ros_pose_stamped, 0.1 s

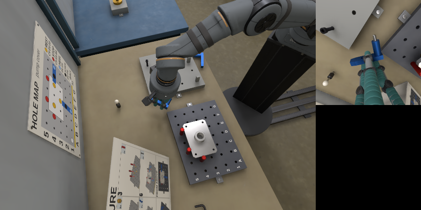R 651 -305 926, 3 -14 -99, -67 73 -13, 19. Base. Camera 923 -52 1606, -34 -33 -88, -64 77 -4
pose: {position: {x: 0.6513, y: -0.3053, z: 0.9258}, orientation: {x: 0.358, y: -0.931, z: 0.072, w: 0.012}}
gripper: {position: 0.0191}
base: {forward: 0.0000, left: 0.0000, turn_left: 0.000}

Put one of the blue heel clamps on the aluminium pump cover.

pose: {position: {x: 0.6426, y: -0.2845, z: 0.9446}, orientation: {x: 0.527, y: -0.839, z: 0.116, w: 0.069}}
gripper: {position: 0.0002}
base: {forward: 0.0001, left: -0.0001, turn_left: 0.000}
